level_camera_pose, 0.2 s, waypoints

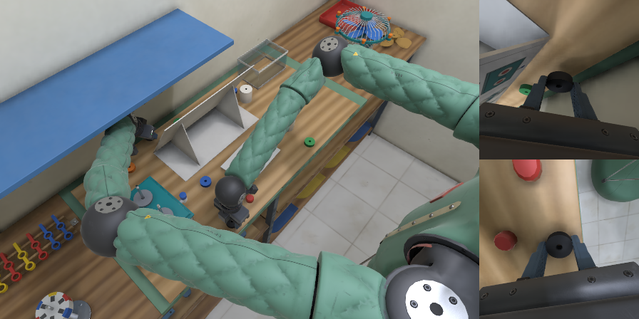R -28 996 432, 0 100 0, 76 0 -65, 41. L -358 960 777, 11 87 47, -97 -1 24, 41. Base. Camera 1021, 0 82 57, 100 0 0
R493749358500600500576500435041 L410740444511587547403499524041 B500500500

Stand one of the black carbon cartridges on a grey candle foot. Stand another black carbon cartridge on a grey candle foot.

R493749358500600500576500434031 L406740437512587547403500524031
